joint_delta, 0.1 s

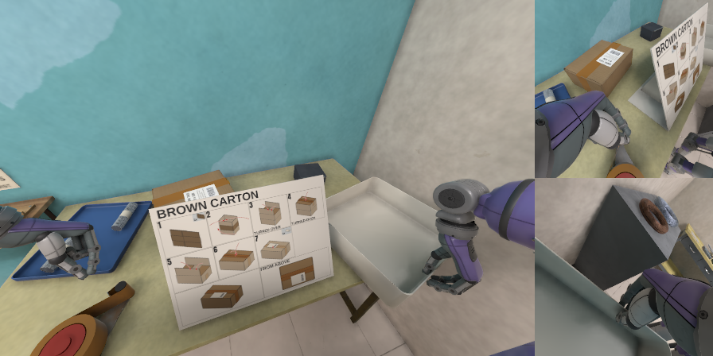R joints 26 89 -31 101 -89 94 -10, 268 -469 74, 15 24 -96, -93 -28 -21, 6, tips 15 39 124, 21 59 125, 4 61 125, -13 58 122. L joints 94 82 -82 105 110 -71 6, 371 310 181, -50 -25 -83, -84 40 38, 0, tips 12 -42 124, 20 -51 124, 6 -44 68, -10 -42 60. Torso joints 498. Base. Camera 133 -16 546, 78 -15 -60, -19 -98 0

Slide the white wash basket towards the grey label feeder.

R500500500500500500500497t500502500i500498500m500499500r500499500 Lt502498500i500502500m500500500r500500500 B500500500
